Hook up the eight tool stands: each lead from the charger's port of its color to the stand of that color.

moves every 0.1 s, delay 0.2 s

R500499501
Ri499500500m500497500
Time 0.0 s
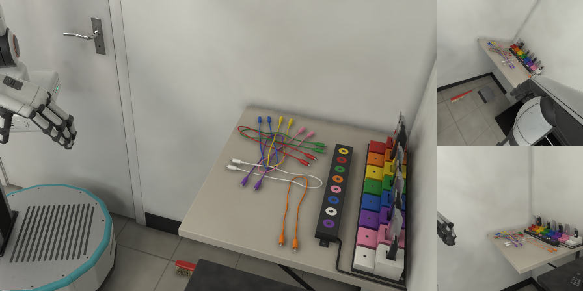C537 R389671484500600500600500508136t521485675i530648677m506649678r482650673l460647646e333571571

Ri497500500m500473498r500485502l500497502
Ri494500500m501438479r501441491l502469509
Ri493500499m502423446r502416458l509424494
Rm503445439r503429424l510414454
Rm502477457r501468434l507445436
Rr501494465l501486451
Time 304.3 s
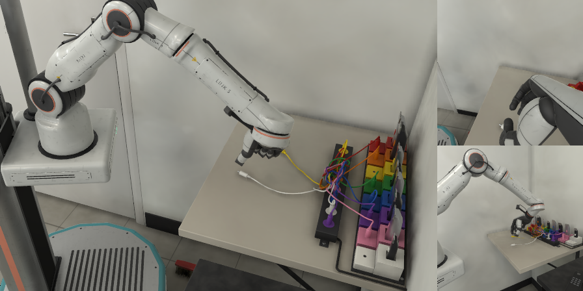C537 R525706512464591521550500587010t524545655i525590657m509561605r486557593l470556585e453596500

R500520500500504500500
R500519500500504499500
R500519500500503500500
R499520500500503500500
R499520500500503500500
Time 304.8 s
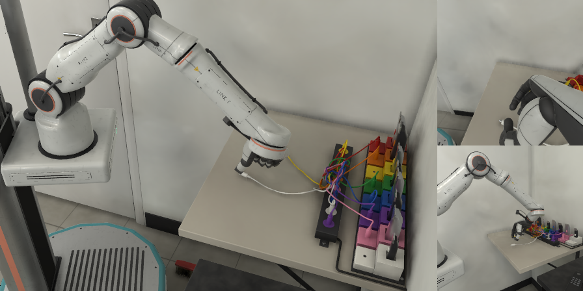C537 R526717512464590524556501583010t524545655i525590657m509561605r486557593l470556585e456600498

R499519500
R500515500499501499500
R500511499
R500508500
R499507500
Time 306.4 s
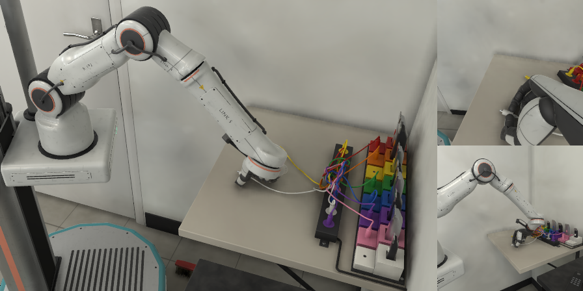C537 R526728512465591524558500582000t525553652i526581654m509561596r486557586l470557578e460605497

Rt500505498i501494498m500501496r499501496l500501497
Rt500507497i501493497l500501497
Rt500508496i501492496m500502498r500502498l500501498
Rt501509496m500502498
Rt501512495i502488495r500502499
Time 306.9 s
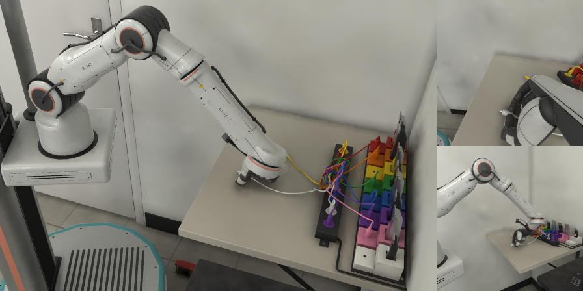C537 R526728512465590524558501582000t525553652i526580654m509562591r486559580l469559573e460605497

R499497500r499502499
R499492500
R499485500t501510496i502490495
R499479500t500506497i501494497m500500499r500501499
R499475500t500504498i501496498
R500473500
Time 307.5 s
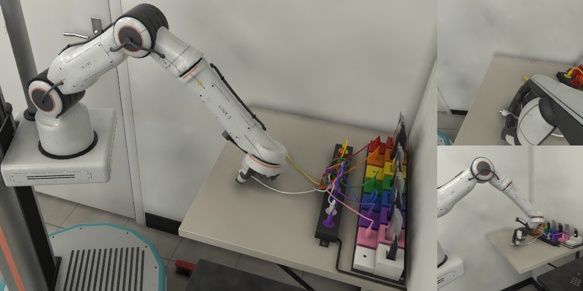C537 R526724512465590524558501582000t525553653i526580655m509564589r485561579l469559572e458602497

R504474496500499498500
R510476490500498495500t501506498i501495498m500500501
R518481479500497490500
R526485470499497486500
R531488464498497483500t501507497i501493497
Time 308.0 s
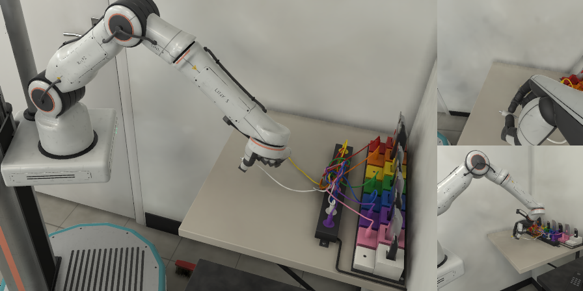C537 R530710509470593523556498583000t525553653i526580656m509564589r486562579l469559572e454598497

R533489462497496481500t501509496i501492496
R533490461496497480500t501510495i502490495
R532490462495497480500t501512495i502489494
R532490461494498480500t501513494i502488493
R532490462494498481500i502487493
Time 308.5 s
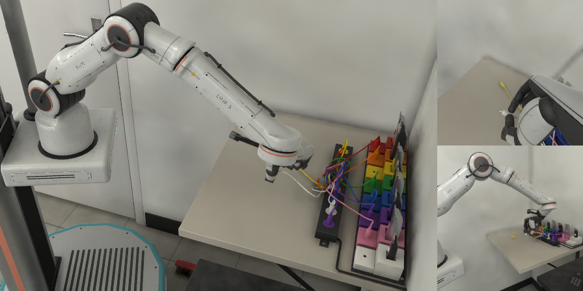C537 R549705489501598518548484586000t525553654i526580656m509564589r486562579l469559572e455603490

R532490462494499481500t502513493
R532491462493499481500
R532493462492500480500
R532494462491500480500
R531496462490500481500
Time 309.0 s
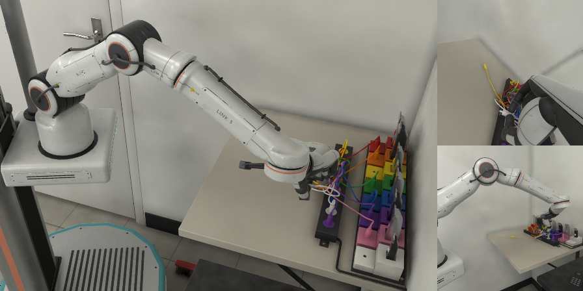C537 R569700467535594508537479590000t525554654i526580656m509564589r486562579l469559572e457611482

R530499464490501482500
R529503464489502482500
R529506465488502482500
R528508467487503483500
R525510470488503485500
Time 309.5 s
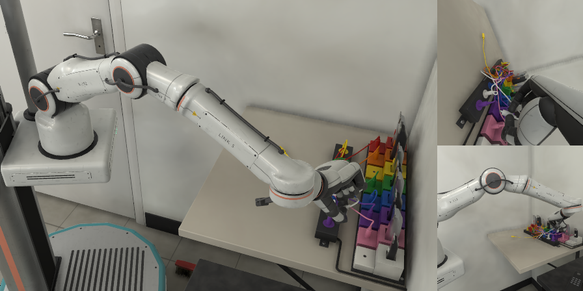C537 R590699444566575490531485594000t525554654i526580656m509564589r486562579l469559572e460623475

R518513477491503488500
R510515486494502492500
R505512494496502496500
R502509498t501512494i502488494
R500504500t501510496i502490496
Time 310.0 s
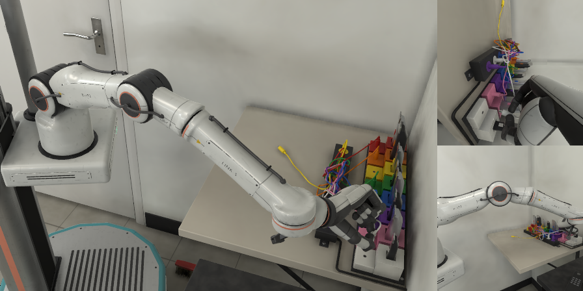C537 R599706432577560478532493594000t525554654i526580656m509564589r486562579l469559572e463633472

Rt500506498i501494498m500500499l500500499
hold
Ri501493497
Rt501507497l501500501
hold
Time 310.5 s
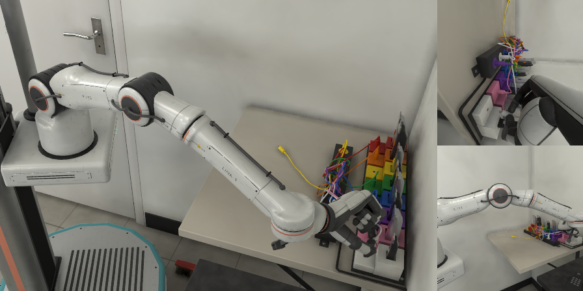C537 R599707432577559478533493594000t524553654i526580657m509564588r486562579l468559571e463634472

hold
R499498502
hold
hold
hold
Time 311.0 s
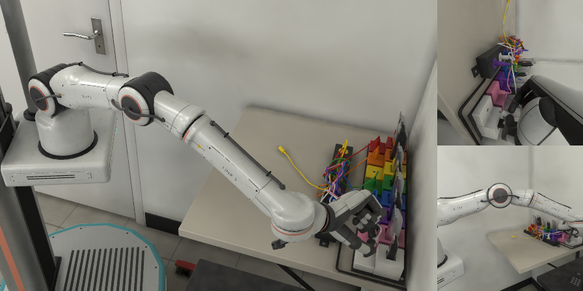C537 R599707432577559478533493594000t524553654i526580657m509564588r486562579l469559572e463633472

R498503500500500499500
R497507500
R497509500499500499500t501508497i501492496m500500501
R498507500t501507497i501493496
R498508500
R499508500
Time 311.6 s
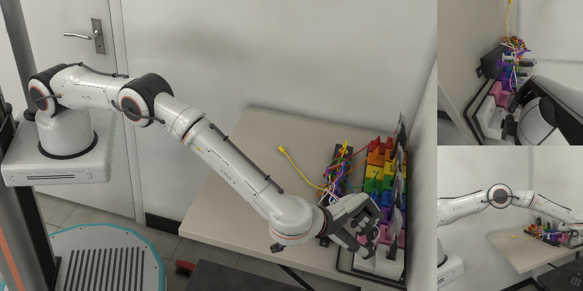C537 R599710432578558477533493594000t524553655i526580657m509564589r486562579l469559572e463634472

R499506501
R499504501
R498502501
R498501500
R497499501
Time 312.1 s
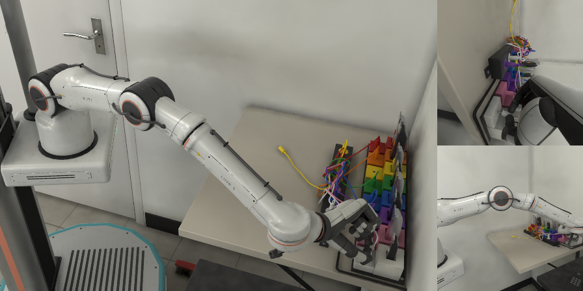C537 R599714432578558477533493594000t524553655i526580657m509564589r486562579l469559572e463637471

R497500501
R496501501
R495502502
R495502503t502509496i502491496
R495501503t502510495i502490495
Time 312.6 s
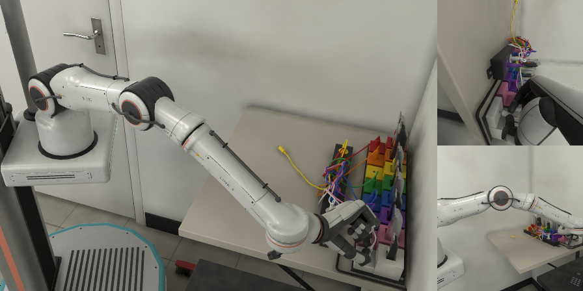C537 R597715431578558477533493594000t524553655i526580657m509564589r486562579l469559572e463635471

R497501502t502512495i502488494
R499500501t502513494i502487493
Rt502515493i503486492
Ri503485491
Rt503515492
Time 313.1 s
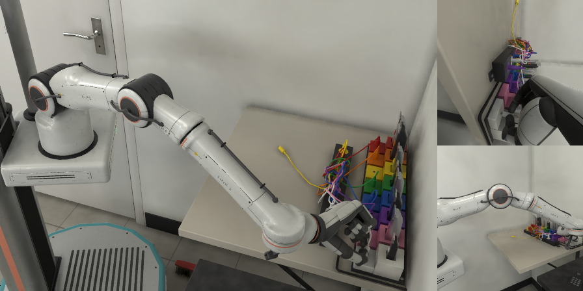C537 R596716432578558477533493594000t524554655i526580657m509564589r486562579l469559572e463634471

hold
hold
hold
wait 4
R500500501t504523487i505478486m500500501r500499501
R500501501t505529483i506472482
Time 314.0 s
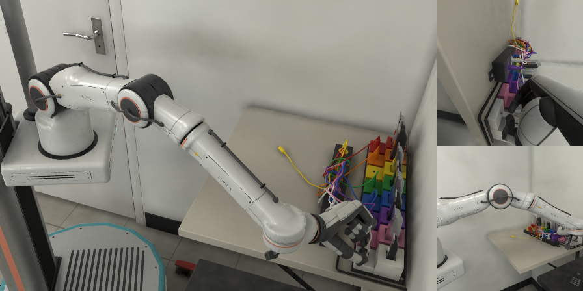C537 R596716432578558477533493594000t524554655i526580657m509564589r486562579l469559572e463634471

R499501501499500501500t505529482i506472481
R499502501m500500499r500500499
R499504501500500500500
R498506500502500499500
R498508500503500499500
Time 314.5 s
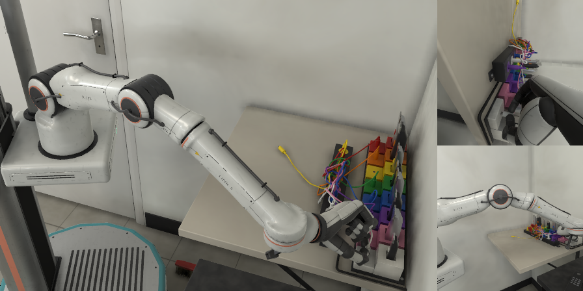C537 R597716432578559477533494594000t523555655i526581658m509564589r486561580l469559572e463635472

R498509500503500499500
R498510500
R498510500502500500500
R498507500502500501500
R498507500502500502500
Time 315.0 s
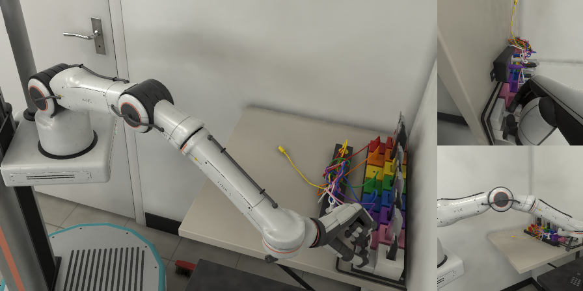C537 R597718432579558479533490594000t522555654i526581658m509564589r486561579l469559572e463638470

hold
hold
R499503501500501500500t506522488i505477486
R499500501t502508497i501492496
R499499501t500499500i500501500
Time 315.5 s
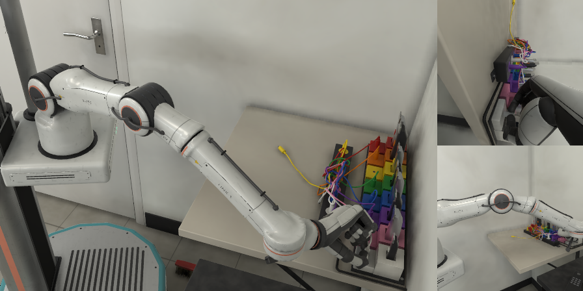C537 R597718432578559480533488594000t522555654i526581658m509564589r486561579l469559572e463639470

R499499500500499499500
R497498501t500498500i500502500
R494496502t500497500i500503500
R489491503t501494500i500506500m500499503r500499502l500499502
R485489505t502492500i499506499m500499508
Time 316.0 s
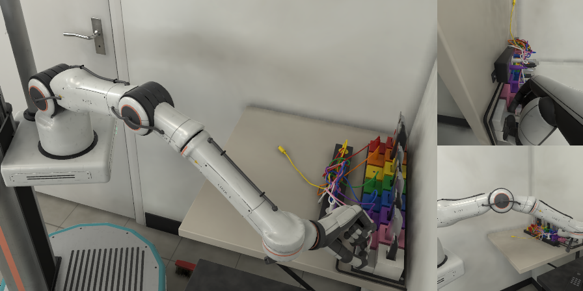C537 R596718432578559480532488594000t521553654i526583658m509564589r486561579l469559572e463637470

R483486507t502494500m500497511r500497508l501497507
R482484509500500501500t502497500m500498510r500498506l501499504
R483480512502499502500m500500508l502497505
R485477518504498504500m500500503r500498505l501498504
R488476527506498508500i500499500m500501503l501498504
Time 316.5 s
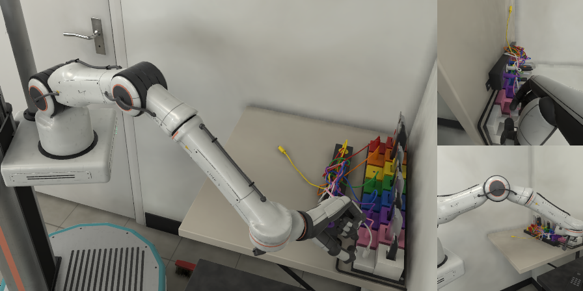C537 R588711435578559480533488594009t524545654i525589657m509561601r486558587l469557578e458622473

R490476536508498511500r500499504
R491479543511499513500m500501502r500500503l501501502
R492484546512500514500r500501502
R492489548513501515500r500501502l500501502
R491491548513502516500
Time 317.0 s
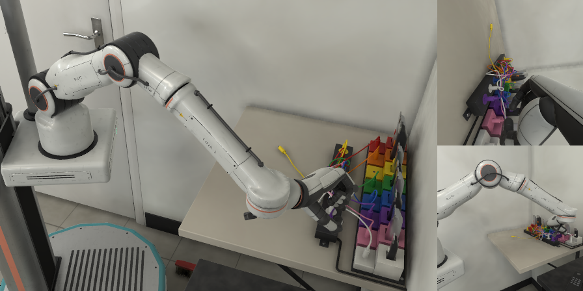C537 R581701453567573491534480592009t524545654i525589657m509562605r486556593l470555583e455609481

R490493548513503516500
R491494547512503516500
R491497547511504516500
R490499547511505516500
R490500548510506516500
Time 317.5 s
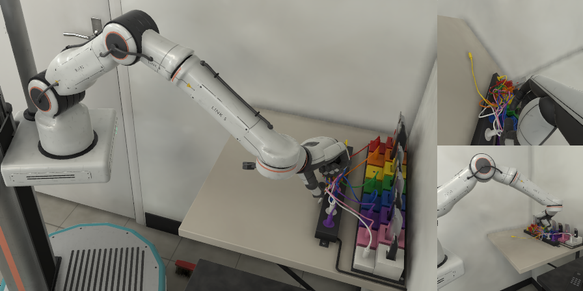C537 R576698479542590507546472584009t524545654i525589657m509562605r486557594l470555585e455603491

R490502546509507517500
R489504547509507517500
R489505547508508517500
R489506548507509516500
R489506547507509516500
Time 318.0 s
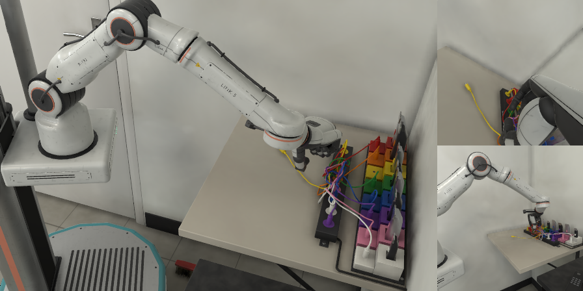C537 R569701506514597520565476572009t524545654i525589657m509562605r486557594l470555585e456599500

R489507546507510516500
R489507545507511516500
R490506539506510514500
R491506534504509512500
R494504525503508509500
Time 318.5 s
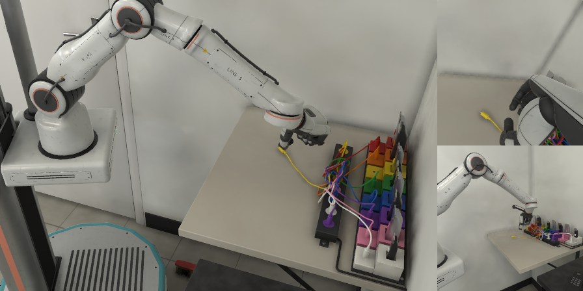C537 R562705531489594531583491555009t524545654i525589657m509562605r486557594l470555585e457597509

R495502516502505506500
R497500508
hold
R499499499
hold
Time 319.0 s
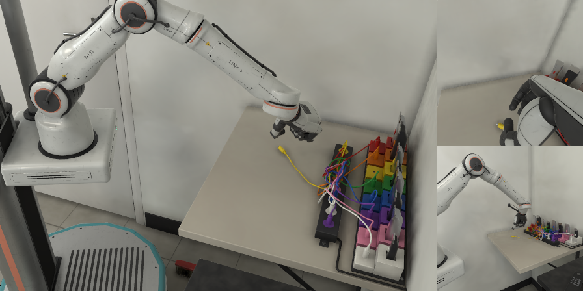C537 R559706542480591536588500547009t524545654i525589657m509562605r486557594l470555585e457596513

hold
hold
R499500499
hold
hold
hold
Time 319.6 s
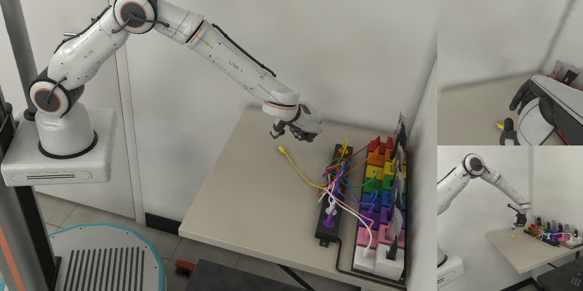C537 R559707541481591537588500547009t524545654i525589657m509562605r486557594l470555585e457596513

R499507500501501500500
R499515501501502500500
R498519502
R498518503500501500500
R498519502500501500500
R499520501500502500500
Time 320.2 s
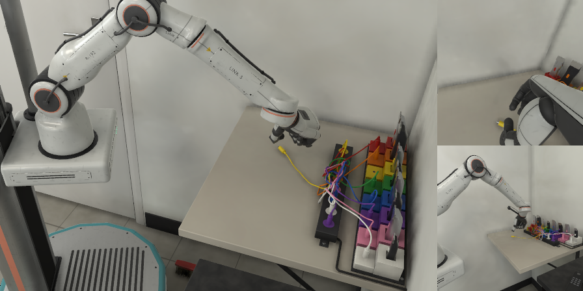C537 R559713542481591538589500545009t524545654i525589657m509562605r486557594l470555585e459599512

R499519500
R499519500
R499515500
R498512501
R498509501
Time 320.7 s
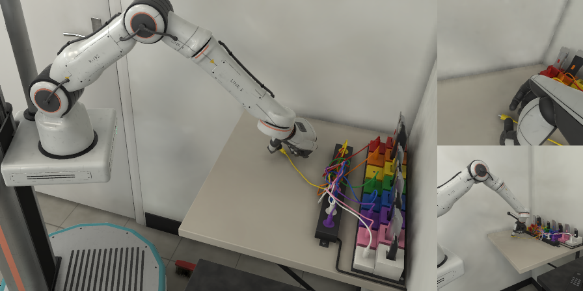C537 R559724542481590538590500544009t524545654i525589657m509562605r486557594l470555585e463603512

R499507501
hold
R499501500
hold
hold
Rt500504500i501495500
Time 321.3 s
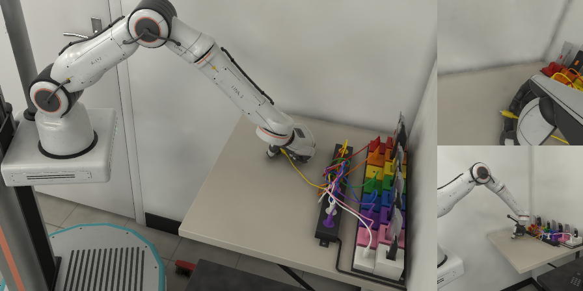C537 R558728543481591538590500544009t524545654i525588656m509562605r486557594l470555585e464605512

R499502500501500500500
R499502500500500500500
R499502500499500499500t499502501i500496501
Rt499502501i500496501
R498501500500500500500t499502501i500496501
R498502500t499503500i500495500
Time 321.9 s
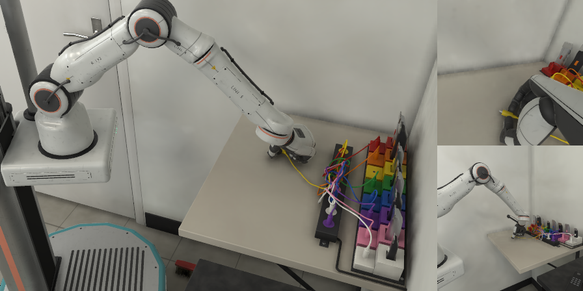C537 R559728543482591538590500543001t525549654i526581657m509562605r486557594l470555585e464605512

Rt499501499i500498499
Rt500507497i501493496m500500497r500500497l501501497
Rt501512494i503489493m500499495r500500496l501501496
Rt501514494i503487493r500500496
R499501500501500500500i502487493m500500495r500500496l501501496
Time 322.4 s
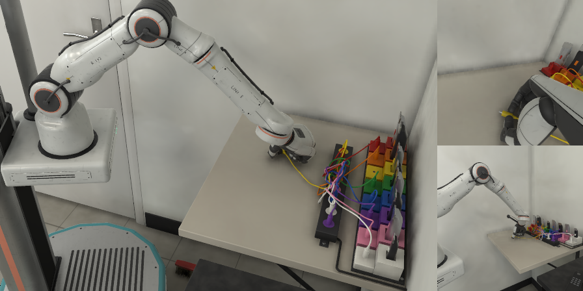C537 R558728543482591538590500543000t525551653i526578656m509562602r486557591l470556582e464605512

Rm500500495r500500496
Rr500500496l500501497
Rt501514494m500500496r499501496l500500497
Rm500500496r499501496l500501497
hold
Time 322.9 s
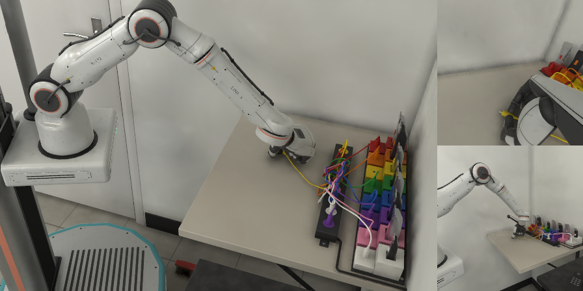C537 R558728543482591538590500543000t526551653i526578655m509561595r486557585l470557577e464605512

Rm500501496r500501496l500501497
hold
hold
R499497500m500502499r500502499l500501499
R500492500
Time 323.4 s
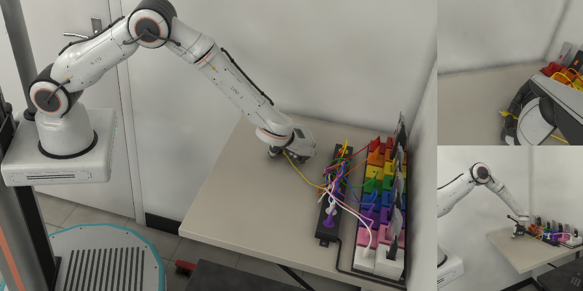C537 R558728543482591538590500543000t526551653i526578655m509563590r486558581l469559573e464605512

R500485500t501512495i502489495m500501499r499502499
R499479499t500507497i501493497r499502498l500500499
R499475499t500505498i501495498
R500472500500500499500t500506497i501494497r500501499
R503472499499499497500t501508497i501492496
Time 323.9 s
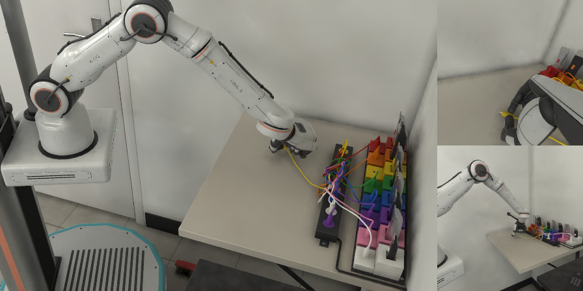C537 R559718543482591539590499543000t525551654i526578657m509564589r485561579l468560572e461601512

R508473497498497495500t502510496i502491495
R518476495496494489500t501509497i501492496
R527479493493491484500t501506497i501495497
R532482491490490481500i501494497
R535485490489490480500t501508496i502492496
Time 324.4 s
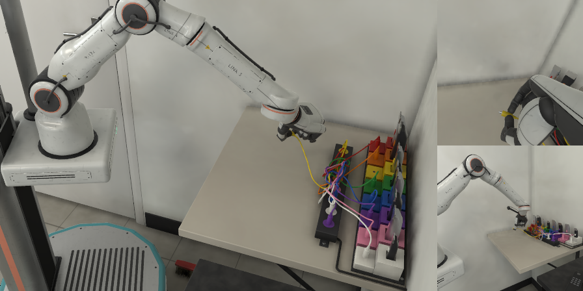C537 R567707540494595531585488551000t525552654i526578657m509564589r486561579l468560572e458597513

R536486490489490479500t501509496i502491495
R537488489488491479500t501511495i502489494l501500501
R536488488487492479500t502512494i502488493
R534489488486492480500t502514494i502487493
R534489487485493481500
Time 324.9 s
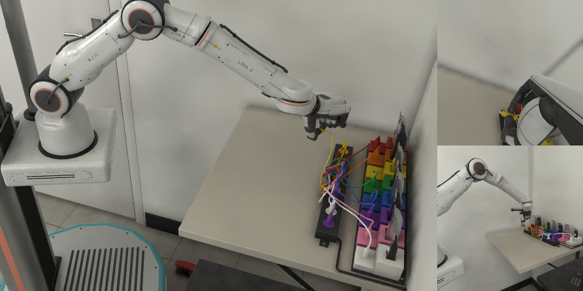C537 R589700533527596511566473570000t525552654i526578656m509564589r486562579l469560572e461601513

R535490486485494481500t502515493i503486493
R533493484484494482500
R532495482483495482500
R532497480483496483500
R530499479484497485500
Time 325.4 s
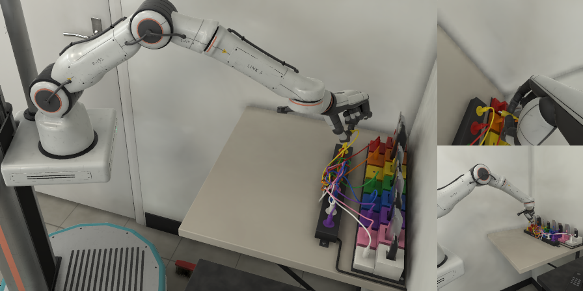C537 R612695523559580488546478586000t525552654i528578657m509564589r486562579l469560572e466607513

R529501479485499486500
R526504480486500487500
R518511485489500491500
R511518490493500494500
R506521495496501496500t501514494i501487493
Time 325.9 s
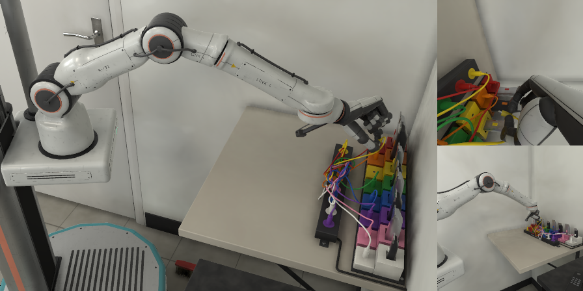C537 R625696513574562473541491591000t525552654i528578657m509564589r486562579l469560572e472617512

R502522498t500509496i500491495
R499516500t500508497i500492496
R498511500t500507497i500493497
R499505500t500509496i501491496
Rt500508496i501493496
